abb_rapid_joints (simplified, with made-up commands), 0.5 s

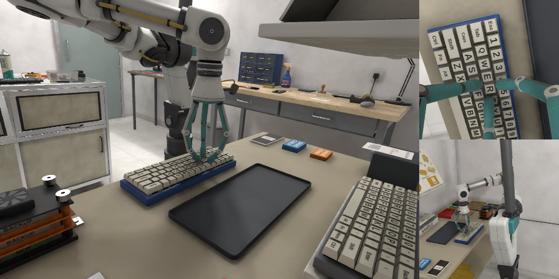R joints -36 110 38 118 -79 79 -96, 417 -312 49, 0 0 -100, 72 -69 0, 22, tips 0 -18 199, 15 9 200, -15 8 200. Torso joints 281. Base. Camera 802 -766 300, -60 73 -33, 76 65 7
MoveAbsJ [-36.1,110.3,38.4,117.7,-79.1,79.1,-96.4], v10, fine, tool0;
g_MoveTo 22.4;
Set_thumb [0.0,-18.2,199.4];
Set_index [15.1,8.7,199.7];
Set_middle [-15.1,8.2,199.8];
Set_torso [281.3];
Set_base [0.0,0.0,0.0];

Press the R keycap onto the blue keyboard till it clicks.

MoveAbsJ [-35.6,110.3,38.6,117.7,-78.7,79.7,-96.5], v10, fine, tool0;
g_MoveTo 24.1;
Set_thumb [0.0,-17.8,199.3];
Set_index [15.4,8.8,199.7];
Set_middle [-16.4,9.1,199.8];
Set_base [0.0,-0.1,0.0];
